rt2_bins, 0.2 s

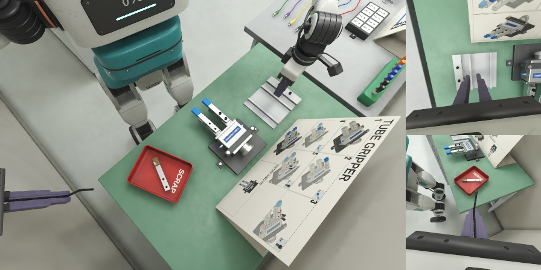R 404 -364 141, 16 55 -82, 96 -28 0, 4. L 408 337 74, 0 -1 -100, 33 -95 1, 20. Base. Camera 605 -102 703, -28 20 -94, 51 86 3

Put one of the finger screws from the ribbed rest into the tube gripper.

0 128 128 128 128 128 128 255 133 160 124 128 127 131 215 128 128 128
